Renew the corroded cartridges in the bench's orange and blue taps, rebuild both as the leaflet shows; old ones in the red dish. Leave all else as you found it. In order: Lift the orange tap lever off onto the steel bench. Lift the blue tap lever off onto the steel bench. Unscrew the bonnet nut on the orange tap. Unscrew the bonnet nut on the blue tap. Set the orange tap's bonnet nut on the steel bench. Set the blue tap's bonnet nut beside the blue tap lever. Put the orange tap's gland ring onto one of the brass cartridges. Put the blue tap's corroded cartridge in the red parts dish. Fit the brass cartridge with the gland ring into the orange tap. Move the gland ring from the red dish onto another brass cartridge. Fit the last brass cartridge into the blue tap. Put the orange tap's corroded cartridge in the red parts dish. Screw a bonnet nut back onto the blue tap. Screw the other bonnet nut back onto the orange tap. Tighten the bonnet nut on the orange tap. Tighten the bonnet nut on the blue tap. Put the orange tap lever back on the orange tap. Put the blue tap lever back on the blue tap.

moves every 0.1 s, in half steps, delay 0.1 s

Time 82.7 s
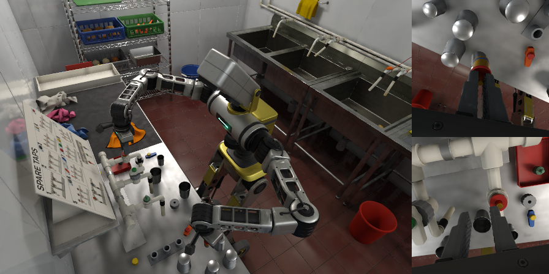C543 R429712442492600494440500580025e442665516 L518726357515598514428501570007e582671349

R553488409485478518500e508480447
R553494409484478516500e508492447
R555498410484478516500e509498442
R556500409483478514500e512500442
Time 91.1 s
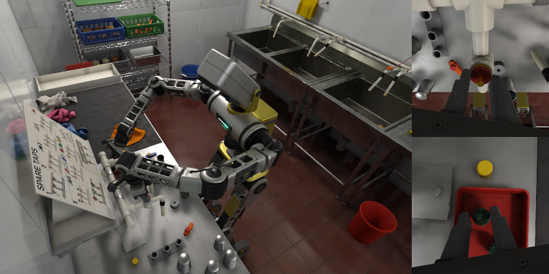C543 R395768471466587464428500569026e448691547 L458722395520598506472500596025e517667375

R498448499 L503472503500498500534
R500418500 L508464509500494500500
R502400501 L519468521499484502500
R500392500e506458518 L532482540498472506500e529474478
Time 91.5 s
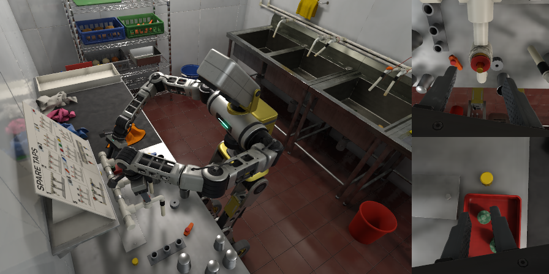C543 R395755471465586464428500569026e449687550 L459716396519598507469500595059e518664374

R500392500500500500534e504458514 L544496553496466507500e534480471
R501392498 L552504559498462506500e533486473
R502402501504506495500 L551514561498460506500
R505420504510514488500 L549528560496462505500
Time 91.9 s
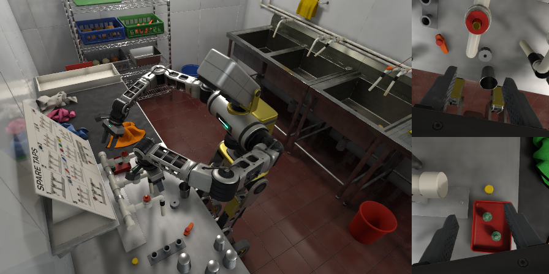C543 R395728471466587465429500570060e450677553 L470716410511599508442500581059e526660368

R515454513514522483500 L544544550496462505500
R532492521515524482500 L535558540496460505500
R551528530517526480500 L525570532495460506500
R566556537515526479500 L519578524493462505500
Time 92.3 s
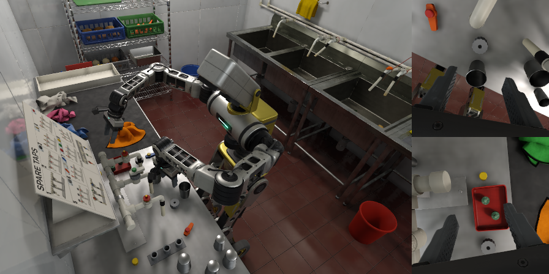C543 R402725476473594481443500582060e449674551 L478728419505600507421500561059e527662366

R573570540514526478500 L514580517495462503500
R577576542512526476500 L511582512495460503500e484520510
R573578540512526476500e507516514 L509582508493462502500e480526512
R567582535511524475500e508516506 L506582505493468502500e478534513
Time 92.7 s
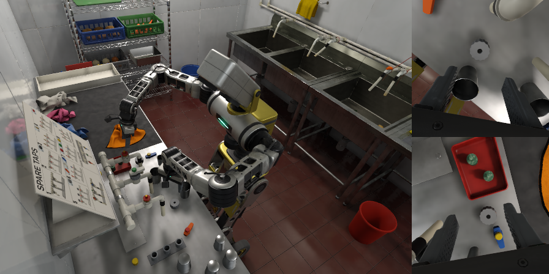C543 R417739484486599493458500591060e450677554 L481744422501600503408500538059e525666367

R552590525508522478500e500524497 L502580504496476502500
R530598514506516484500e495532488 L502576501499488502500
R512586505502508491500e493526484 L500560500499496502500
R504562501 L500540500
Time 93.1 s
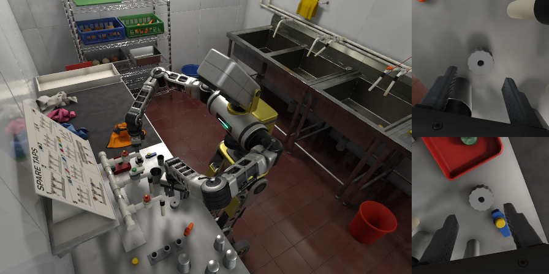C543 R426761488500600500472500596060e450683553 L481763422500600500403500524059e520676370

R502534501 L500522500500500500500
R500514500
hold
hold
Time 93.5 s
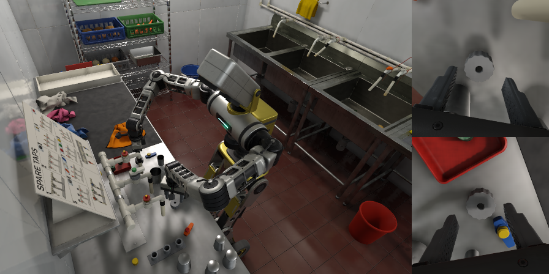C543 R427766488500600499472500596060e450685552 L481766422500600500403500524059e519677371

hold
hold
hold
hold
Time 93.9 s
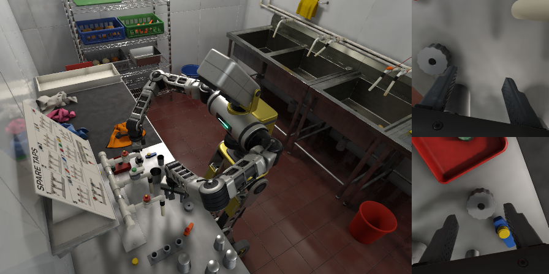C543 R427766488500600499472500596060e450685552 L481765422500600500403500524059e519677371

hold
hold
R499504502 L500486500
R499510502 L500470500
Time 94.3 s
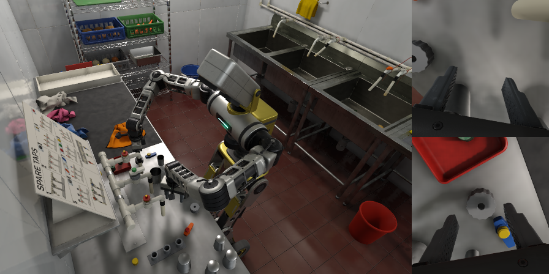C543 R426766488500600499472501596060e450685552 L482765422500600500403500524059e520677371

R502520501 L501446498
R500526500 L507430498
R500530500 L525436495
R500528500 L549454491
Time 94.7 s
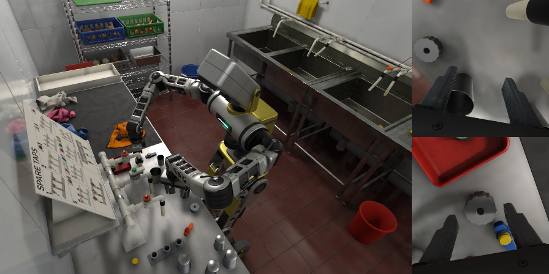C543 R426770489500600499472500596060e449686551 L483753422500600500403500524059e522671369

R500522500 L570474488
R500516500 L583492486
R500512500 L574516486
R500510500 L555538491
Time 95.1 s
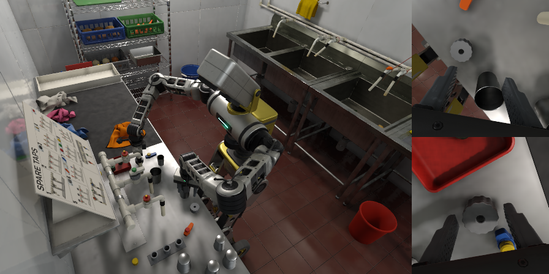C543 R426775489500600499472501596060e449688550 L498748419500600500403500524059e531666362

L531562494e501532496
L515574497500498500500e488542505
L506562500e486538507
R500500500 L501540498
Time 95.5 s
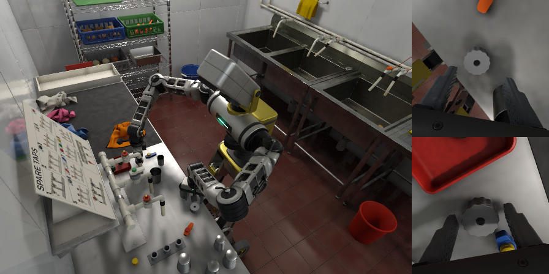C543 R426776489500600499472501596060e449689550 L505762418500600500403500524059e533673360

R500500500501500498500 L500520500
R500500500
hold
hold
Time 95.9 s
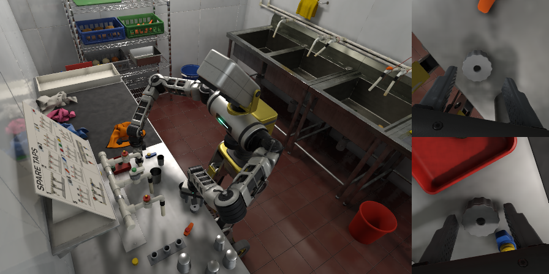C543 R426776489500600500472500596060e449689549 L504766418500600500403500523059e532676361

R500500500500500500460
R500500500500500500460
R500500500500500500460
R500500500500500500490
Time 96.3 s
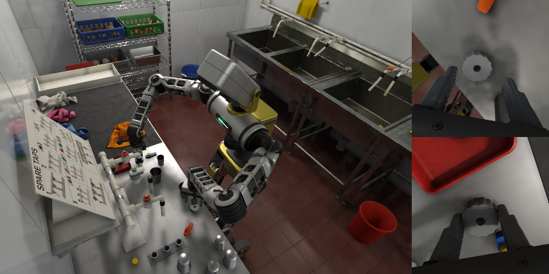C543 R426776489500600500472500596043e449689549 L504766418500600500403500524059e532676361

R500500500500500500490
R500500500500500500490
hold
hold
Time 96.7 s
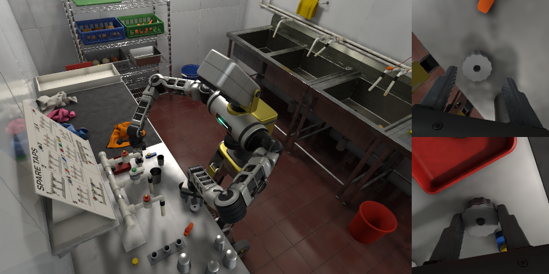C543 R426776489500600500472500596043e449689549 L504765418500600500403500523059e532676361

hold
hold
L504512498
L507526498
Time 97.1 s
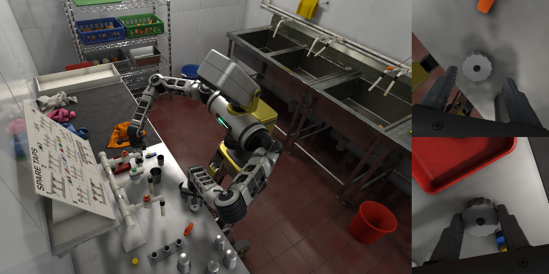C543 R426776489500600500472500596043e449689549 L505766418500600500403500524059e532677361

L504538498
L503542500
L503536500
L501524498
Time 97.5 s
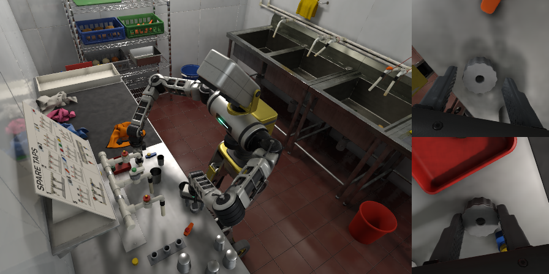C543 R426776489500600500472500596043e449689549 L506774418500600500403500524059e531681361

L500510500500502500500
hold
L500500500
L500500500500500500460
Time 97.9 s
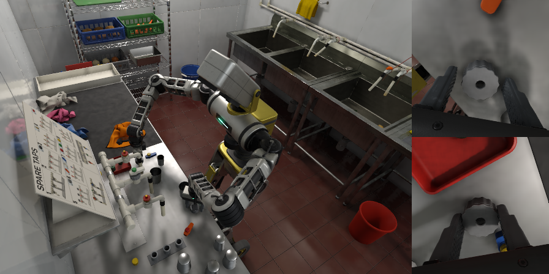C543 R426776489500600500472500596043e449689549 L506776418500600500403500524059e531684362

L500500500500500500460
L500500500500500500460
L500500500500500500490
L500500500500500500490
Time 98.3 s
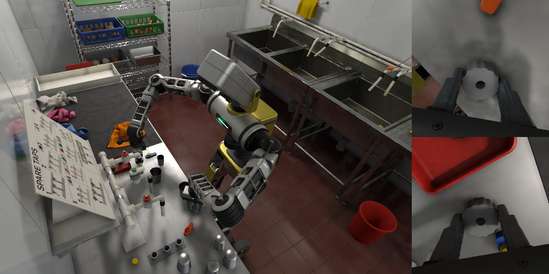C543 R426776489500600500472500596043e449689549 L506776418500600500403500524044e531684362

L500500500500500500490
hold
hold
hold
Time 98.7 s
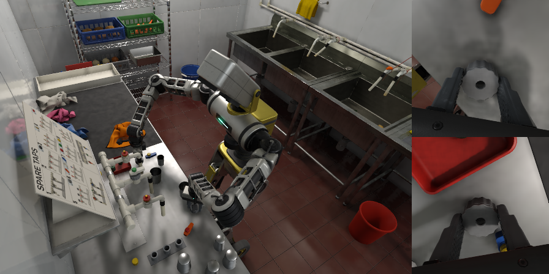C543 R426776489500600500472500596043e449689549 L506776418500600500403500524044e531684362

hold
R500494500 L500488500
R500488500 L500476500
R500480500 L500462500
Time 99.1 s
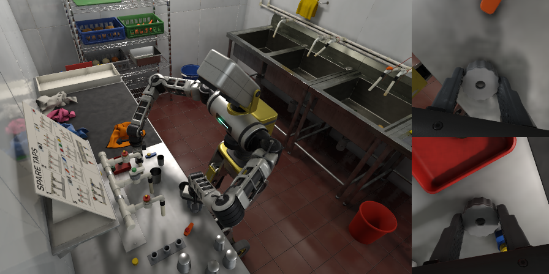C543 R426775489500600500472500596043e449689550 L506774418500600500403500524044e531682361

R500474500 L500452500
R500462500e502494504 L500446500e507460495
R500450500e502476510 L500446500e506460500
R502442501 L500448500
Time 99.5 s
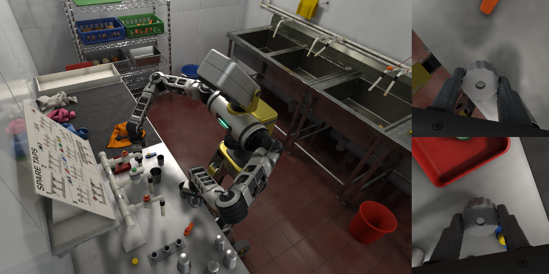C543 R426768489500600500472500596043e450687551 L506764418500600500403500524044e533676360

R500438500 L500448500500496500500
R500436500500498500500 L498446499500482500500
R498436499500496500500 L497448497498466499500
R500436494500490500500 L490450494498444499500
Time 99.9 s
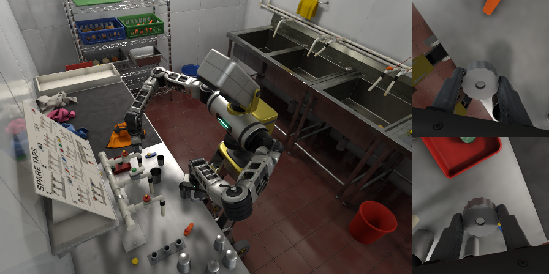C543 R426754489500600500471500596043e450682554 L505752418500600500401500515044e535669359

R499438486500484500500 L482452493500422500500e510470501
R498440480501480498500 L475454489500410500500
R498440475500478500500 L472456487500404500500
R497444469500478500500 L469460484500402500500
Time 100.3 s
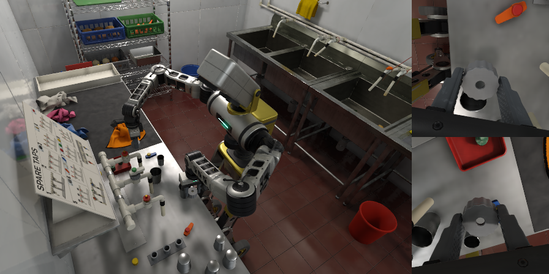C543 R426739485500600500457500590043e450677553 L500740415500600500415500448044e538662359

R497446466500478500500 L467462483500402500500e505476504
R496446465500478500500 L464462483500402500500e502472507
R496444465500478500500 L464462483500402500500
R496446465500478500500 L464464483499402502500
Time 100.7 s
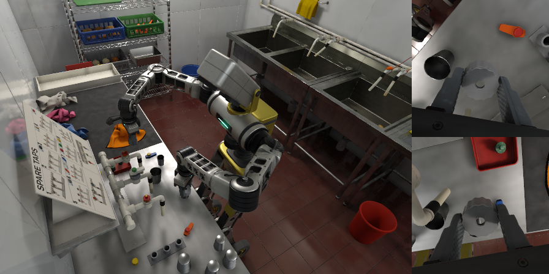C543 R425727477500600500442500582043e447673546 L493732412500600500473500404044e539657360

R496446465500478500500e490472465 L464464483499404502500
R497450466500476500500 L464464483500404500500
R497454466500476500500 L464464483500402500500
R497468463500478500500 L463466482500402500500e493472518
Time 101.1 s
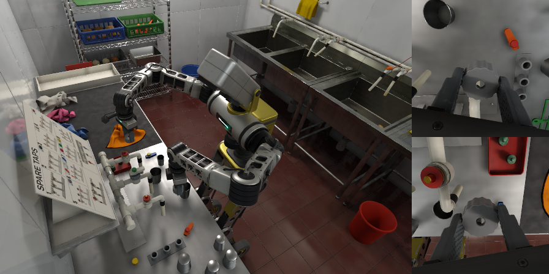C543 R424716469500600500429500570043e445668538 L485724408500600500545500411044e538652362

R495478459502478501500 L463468482500402500500
R494488451500478500500 L460470482500402500500
R495496444499478502500 L460470479500402500500
R496500449499478502500 L459472481500402500500
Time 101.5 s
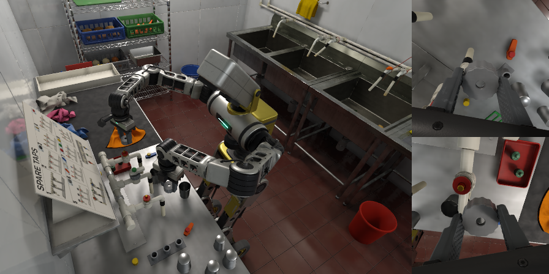C543 R423712461500600500419500559043e443666531 L478718405500600500590500457044e537648365

R497500461500480500500 L459474481500402500500
R498502475500486500500 L456482478498402499500
R499506486500490500500 L452490476498404499500e474486528
L451496477499410502500e474488528
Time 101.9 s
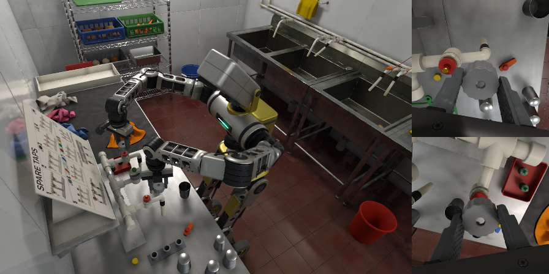C543 R423713453500600500412500547043e442666521 L467713399501600500592499539044e531644371

R498502499 L453498479499420502500
L463504482500442500500
L473506485500466500500
L485504493499484502500
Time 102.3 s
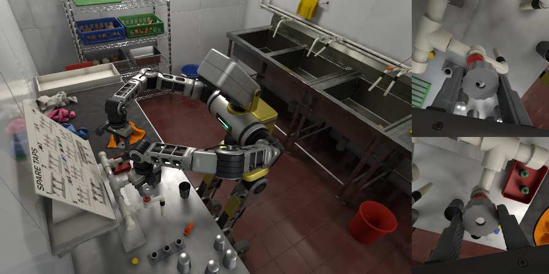C543 R423713452500600500411500546043e442666521 L458713395501600500566500575044e526644376

hold
L500500500
hold
R500502500 L500502500
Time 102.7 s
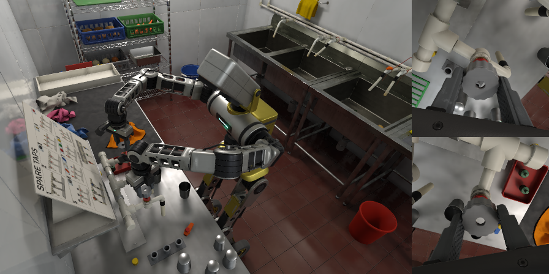C543 R423713452500600500411500546043e442666521 L457713395500600500564500577044e526644376

R499512502 L500512500
R499526502 L501524498501500498500
R500530500 L501528498
R500526500 L500526500
